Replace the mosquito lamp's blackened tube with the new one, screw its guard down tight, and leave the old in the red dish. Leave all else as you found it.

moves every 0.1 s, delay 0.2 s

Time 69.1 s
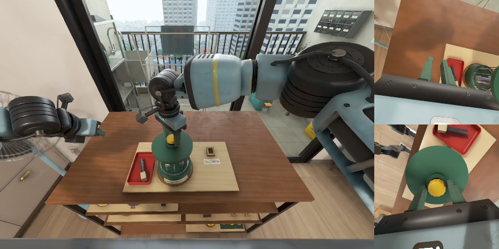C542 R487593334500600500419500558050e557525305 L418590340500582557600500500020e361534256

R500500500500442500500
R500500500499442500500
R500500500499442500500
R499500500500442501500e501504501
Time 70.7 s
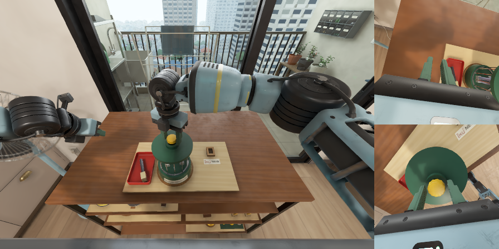C542 R487594334500600501596500473050e559536307 L418590340500582558600499500020e361534256

R500500500500443500500
R500500500500442500500
R500500500500459500500
R500500500500483500500
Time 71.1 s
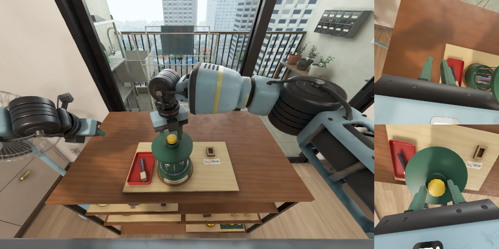C542 R487594334500600500582500557050e560538308 L418590340500582557600500500020e361534256

hold
R500500500
R500500500500500500460
R500500500500500500460
R500500500500500500460
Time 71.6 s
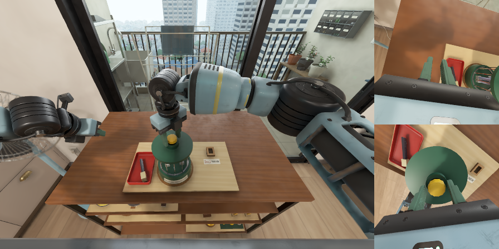C542 R487594334500600500573500569050e559539308 L418590340500582557600500500020e361534256

R500500500500500500490
R500500500500501500490
R500500500500518500490
R500500500500541500490
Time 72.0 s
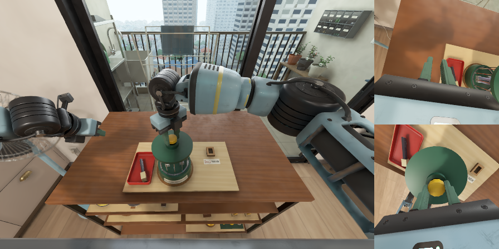C542 R487594334500600500572500569036e560539308 L418590340500582557600500500020e361534256

R500500500500554500500e500494499
R500500500500557500500
R500500500500559500500
R500500500500559500500
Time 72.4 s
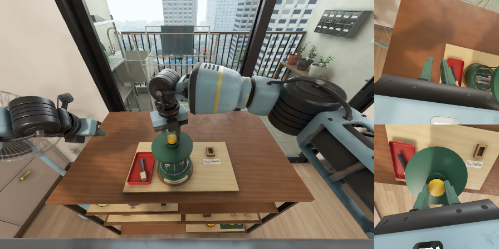C542 R487594334500600500599500515035e559537308 L418590340500582558600499500020e361534256

R500500500500558500500
R500500500500558499500
R500500500500558499500
R500500500500558500500e499493499
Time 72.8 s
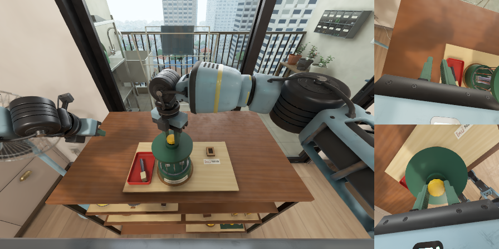C542 R487594334500600500575500433035e559536307 L418590340500582557600499500020e361534256

R501500500500558500500
R501501500500558499500
R501501500499559499500
R501501500500558500500
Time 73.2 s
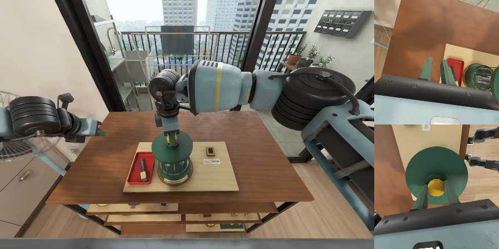C542 R487594335500600501497501400035e559533307 L418590340500582557600499500020e362534256

R500501500500558500500
R500501500499558500500e498491499
R501501499500559499500
R501501499500559499500
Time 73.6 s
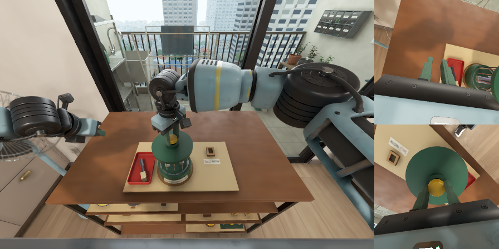C542 R487594335500600500422500438035e559530307 L418590340500582557600500500020e361534256

R501501499499558500500
R500501500500558499500
R500501500500559499500
R501501500500558500500
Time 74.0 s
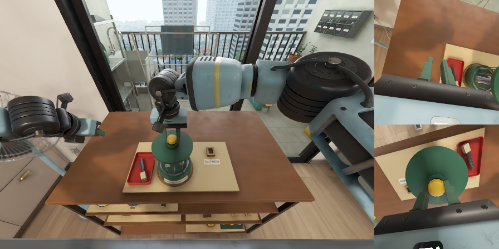C542 R487593334500600500402500521035e558527305 L418589340500582557600499500020e361534256

R500501500500558499500
R500501500500557499500
R500501500500541500500
R500501500499518500500
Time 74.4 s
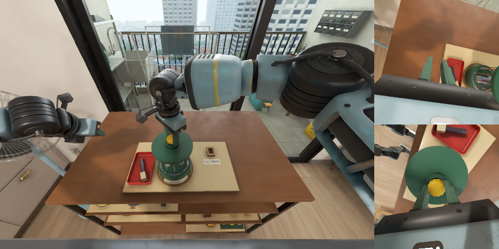C542 R487593334500600501443499582035e557524305 L418590340500582557600499500020e361534256

hold
hold
R500501500499500500515
hold
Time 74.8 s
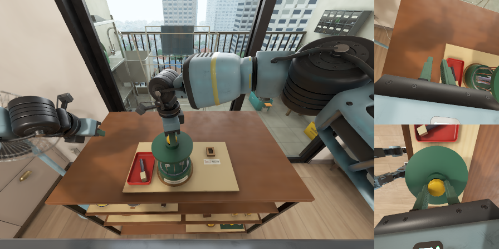C542 R487593334500600501477499597035e556522304 L418590340500582557600500500020e361534256

hold
R500499500500499500500
R500500500500492500500
R500500500500471500500
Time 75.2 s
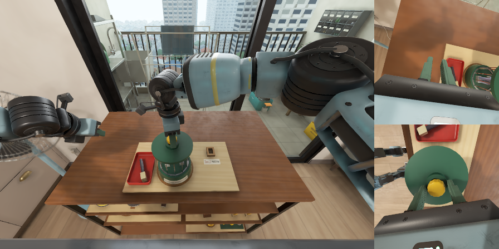C542 R487594334500600500477500597050e556523304 L418589340500582557600500500020e361534256

R500500500500451500500
R500500500500444501500
R500500500500442501500e501506502
R500500500500442500500
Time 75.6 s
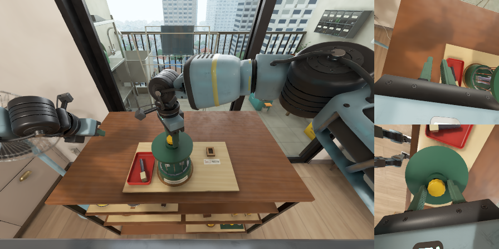C542 R487594334500600500433500574050e558526305 L418589340500582557600499500020e361534256

R500500500500442500500
R500501500500442500500
R500500500500442501500
R500499500500442501500
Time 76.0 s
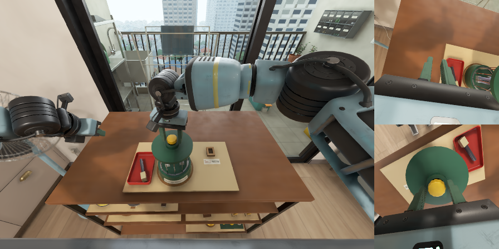C542 R488594334500600500400500496050e558529306 L418590340500582557600499500020e361534256

R500500500500442500500
R500501500500442500500
R499500500500441500500
R500500500500441500500
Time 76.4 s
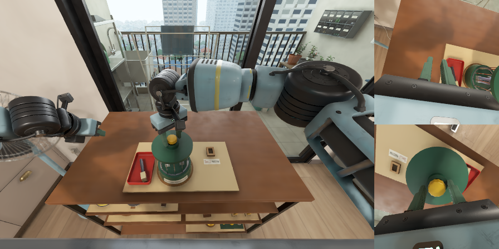C542 R488594334500600500438500421050e559532307 L418590340500582557600500500020e361534256

R500500500500442501500e500503501
R500500500499443501500
R500500500500442500500
R500500500500441500500
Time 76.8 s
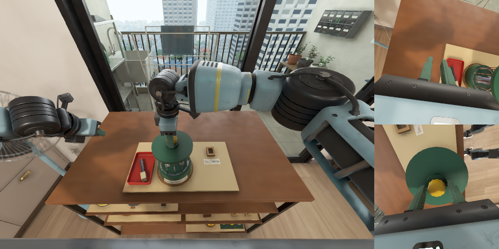C542 R487594334500600500521500402050e559534307 L418590340500582558600499500020e361534256

R500500500500441500500
R500500500500442500500
R500500500500443500500
R500500500500442500500
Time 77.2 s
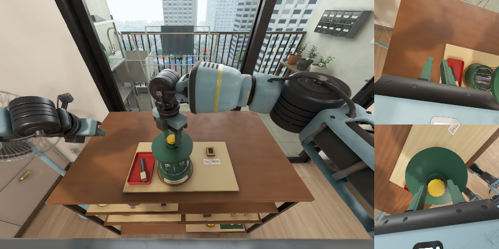C542 R488594334500600500589500454050e559537308 L418590340500582557600499500020e361534256

R500500500500442500500
R499500500500442500500e500500500
R500500500500449500500
R500500500500470500500
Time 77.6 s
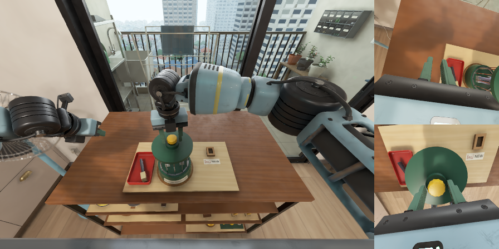C542 R487594334500600500593500537050e560538308 L418590340500582557600500500020e361534256

hold
R500500500500499500500
hold
R500500500500500500460
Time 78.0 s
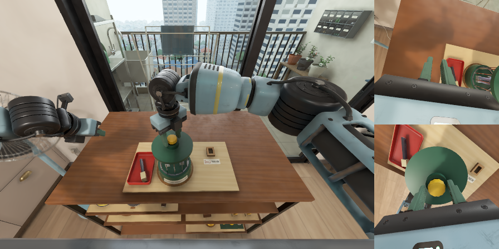C542 R487594334500600501573500569050e560538308 L418590340500582557600500500020e361534256

R500500500500500500460
R500500500500500500460
R500500500500500500490
R500500500500507500490
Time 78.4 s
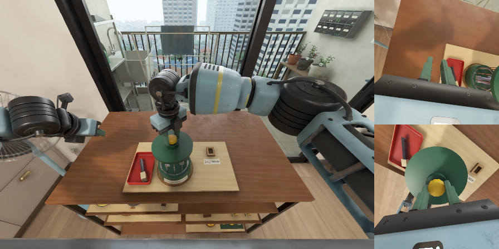C542 R487594334500600501572500569036e560538308 L418590340500582557600500500020e361534256

R500500500500529500490
R500500500500549500500
R500500500500557500500
R500500500500558500500
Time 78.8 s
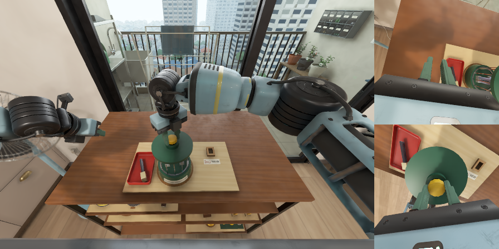C542 R487594334500600500589500545036e560538308 L418590340500582557600499500020e361534256

R500501500500558500500
R500501500500558500500
R500501500500558500500e499493499
R500501500500558500500
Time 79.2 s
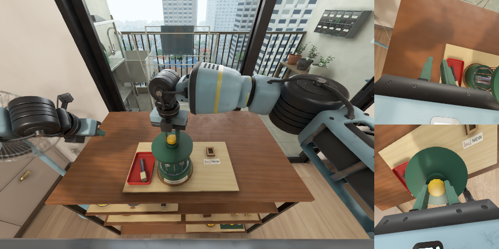C542 R487594334500600500592500461036e560537307 L418590340500582557600500500020e361534256

R500501500500558500500
R500501500500559500500
R500501500500558500500
R500501500500557499500
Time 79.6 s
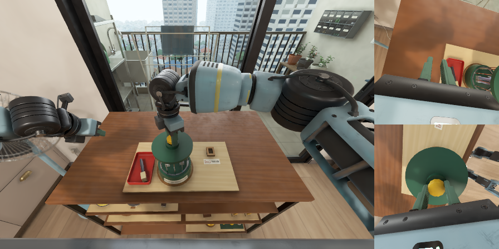C542 R487594334500600500529500404036e559534307 L418590340500582557600500500020e361534256

R500501500500558499500
R500501500500558500500
R500501500500559500500e499491498
R500501500500558500500
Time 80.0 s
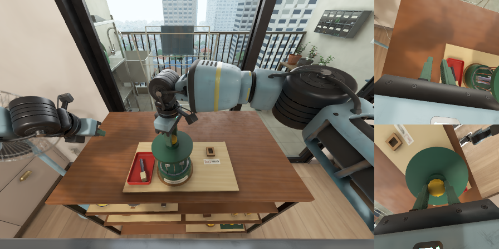C542 R487594334500600500445500416036e559532307 L418590340500582557600500500020e361534256

R500501500500558500500
R500501500500558499500
R500501500500558499500
R500501500500559500500
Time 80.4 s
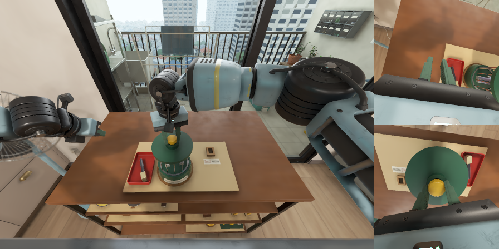C542 R487594334500600501401500487036e558529306 L418590340500582557600500500020e361534256

R500501500500558499500
R501501500499558499500
R501501500500558499500
R501501500500551499500e495489497
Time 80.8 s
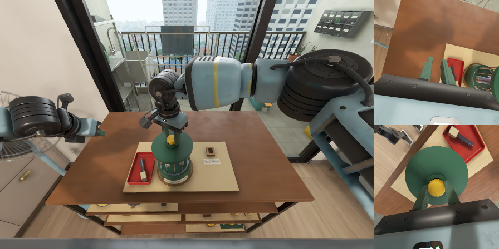C542 R487594334500600501427499568036e557526305 L418590340500582557600500500020e361534256

R501501500499529499500
hold
hold
hold
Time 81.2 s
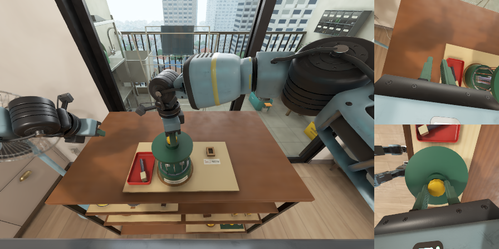C542 R487594334500600501477499597036e557522304 L418590340500582557600499500020e361534256

R501501500499500500514 L500500500500500500510
hold
hold
hold
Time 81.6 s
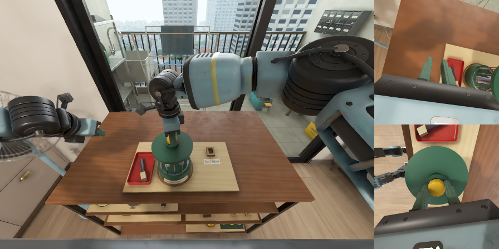C542 R488594334499600500477500597049e557523304 L418590340500582557600499500030e361534256

R499500500500493499500 L504500498501502500500
R499500500500471500500 L518499493503510500500
R500500500500451500500 L531497489506518499500
R501500500500443501500 L540496485508522498500
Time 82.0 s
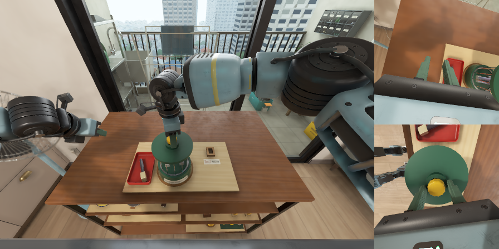C542 R487594334500600500468500595050e556524305 L420589339502581558600500497030e361534256

R500500499500442501500 L545495482509525498500
R499500500500442500500 L546495481509526497500e498501497
R500500501500442500500 L546495481509526495500
R500500500500442500500 L547494480508526494500
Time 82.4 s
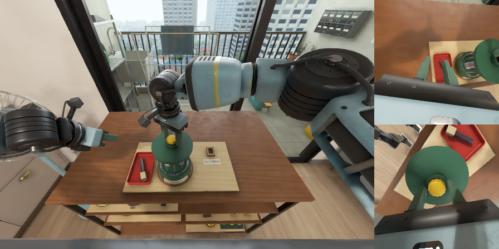C542 R487594334500600500408500539050e558528306 L438587332525573563593500463030e360536254

R500500500500442501500 L546496480507525494500
R500500500500442501500e501504501 L544498484506523494500
R500501500500442500500 L542502490505519495500
R500500500500442500500 L539510499504514496500
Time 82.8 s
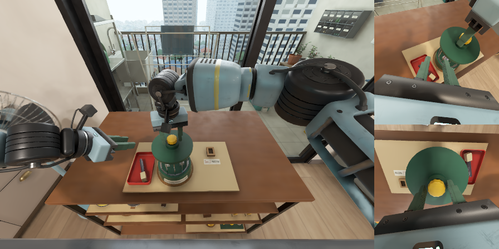C542 R487594334500600500411500454050e559531307 L458586323554563556572500431030e362536258

R500500500500442500500 L536516506502510497500
R500500501500443501500 L527516510e518506531
R500500500500442500500 L518512509500501499500e514506522
R500500500500442500500 L508506505
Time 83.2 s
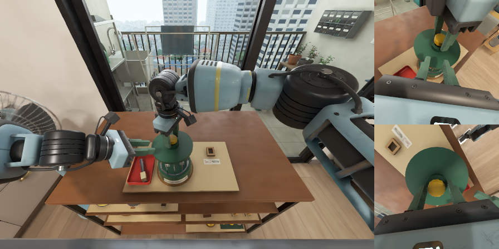C542 R487594334500600500478500402050e559534307 L474590324567558547558500418030e369538271

R499500499500441500500
R500500500500442500500
R500500500499442500500
R500500500499442500500e500502500 L500501500
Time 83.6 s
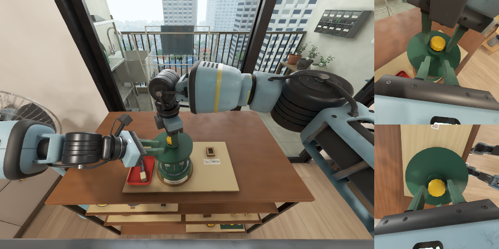C542 R487594334500600501561500420050e560536307 L478592325567557547557499418030e371539274

R500500500500442500500
R500500500500442501500
R500500500500442501500
R500501500500442500500
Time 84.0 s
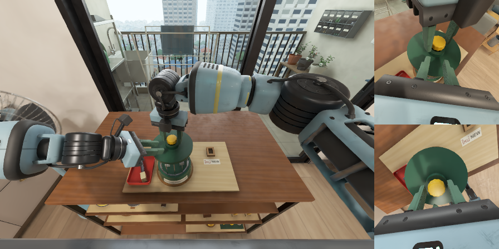C542 R487594334500600500600500495050e560538307 L478593325567557547558499418030e371539274

R500500500500449500500
R499500500500471500500
R500500500500491500500
hold
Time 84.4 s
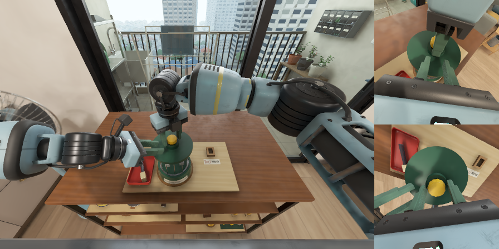C542 R487594334500600500575500567050e560539308 L478593325567557547558499418030e371539274

hold
R500500500500500500460
R500500500500500500460
R500500500500500500460
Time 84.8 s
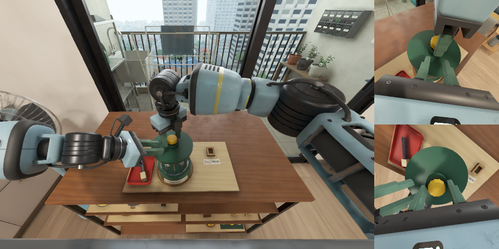C542 R487594334500600500573500569050e560539308 L478593325567557547558499418030e371539274

R500500500500500500490
R500500500500507500490
R500500500500529500490
R500500500500549500500e499494499
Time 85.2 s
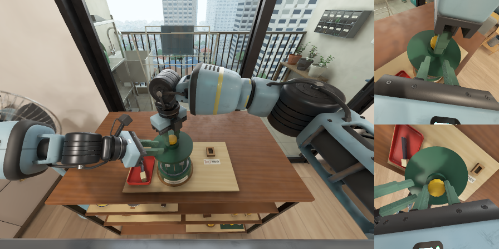C542 R487594334500600500573500568036e560539308 L478593325567557547558499418030e371539274

R500500500500557499500
R500500500500558499500
R500500500500559499500
R500500500500558499500
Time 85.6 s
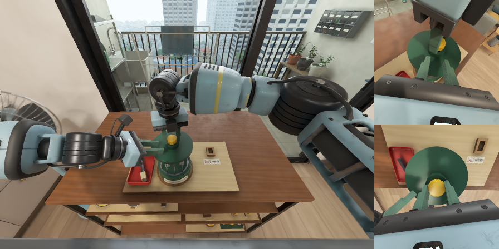C542 R487594334500600500599500515036e560538308 L478593326567557547558499418030e371539274

R500500500500558499500
R500500500500559499500
R500500500499558499500
R500500500499558499500e498493499
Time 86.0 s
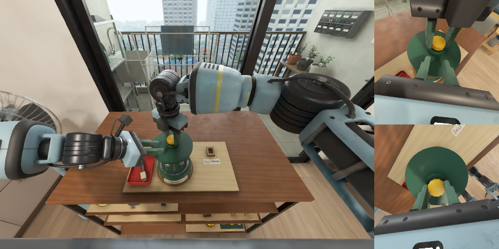C542 R487594334499600501567501425036e560536307 L478593326567557547558499418030e371539274

R500500500499558499500
R500500500499558499500
R500501500499558500500
R500501500499558500500
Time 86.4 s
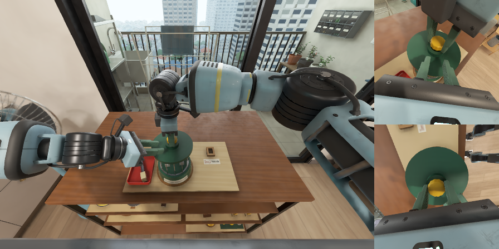C542 R487594334500600501486501401036e559533307 L478593325567557547558499418030e371539274

R500501500499558500500
R500501500499558500500
R500501500499559500500e498491498
R500501500500558500500
